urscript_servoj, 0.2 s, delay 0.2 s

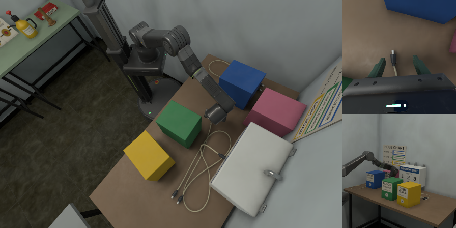R joints 42 73 36 19 85 -126, 565 -443 56, 7 38 -92, 98 -17 0, 70. Torso joints 488. Base. Camera 508 -836 946, -21 39 -90, 97 15 -17
servoj([0.7367, 1.2677, 0.6204, 0.3352, 1.4766, -2.2018])
rq_move(94)
set_torso([0.488])
set_base([0.000, 0.000, 0.0000])

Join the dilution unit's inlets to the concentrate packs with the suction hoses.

servoj([0.7367, 1.3089, 0.6174, 0.3406, 1.4380, -2.2012])
set_base([0.000, 0.000, -0.0001])
